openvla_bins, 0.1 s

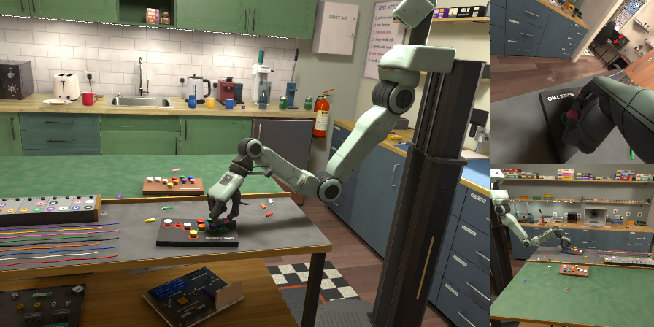R -69 195 1257, -6 95 32, -70 18 -69, 9, tips 22 36 128, 24 75 130, 8 54 76, -14 51 68. Base. Camera 630, 7 -95 -31

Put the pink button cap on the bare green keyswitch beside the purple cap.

127 129 129 128 128 128 0 128 128 128 128 128 128 128 128 128 128 128 128 128 128 128
